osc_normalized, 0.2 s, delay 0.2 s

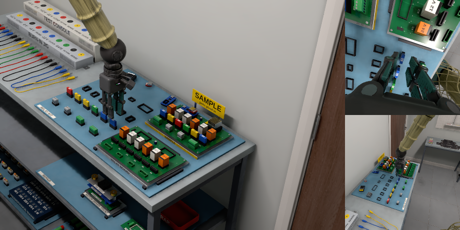R 694 -373 87, -1 0 -100, -100 5 1, 29. Base. Camera -364 -1565 1147, 63 54 -56, 68 -73 6

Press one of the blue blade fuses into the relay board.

[0.002, 0.000, -0.006, 0.000, 0.000, 0.000, 0.48, 0.000, 0.000, 0.000]
